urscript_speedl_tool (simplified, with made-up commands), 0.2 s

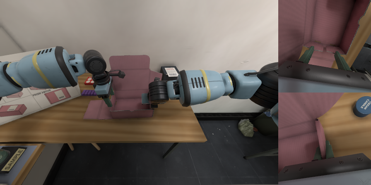R 65 428 337, -3 88 47, 100 0 5, 9. L -149 372 317, 6 100 2, 5 1 -100, 69. Base. Head -1 46. Camera 456, 0 72 70, 100 0 0

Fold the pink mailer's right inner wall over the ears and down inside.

right: speedl(in_tool([-0.001, -0.001, 0.001, -0.02, 0.00, 0.01]), a=5)
right: rq_move(242)
left: speedl(in_tool([-0.003, 0.012, -0.034, 0.03, 0.01, -0.03]), a=5)
left: rq_move(95)
set_base([0.000, 0.000, 0.00])
set_head([0.00, 0.00])
